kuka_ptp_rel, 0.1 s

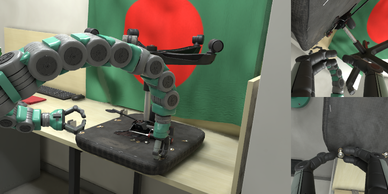R joints 25 19 5 13 -6 24 -35, 649 -587 75, 0 0 -100, 100 5 0, 15, tips 0 -17 129, 12 15 131, -12 16 131. L joints -9 17 -29 29 5 -30 -101, 680 -235 152, 58 -82 1, 58 42 70, 11, tips 0 15 130, 12 -13 131, -12 -14 131. Camera -406 -931 591, 90 36 -25, 39 -92 7

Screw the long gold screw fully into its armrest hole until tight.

R: PTP_REL {A1 0.13, A2 0.04, A3 -0.09, A4 -0.03, A5 0.18, A6 -0.01, A7 -12.41}
R: GRIP(15.0)
L: GRIP(10.9)
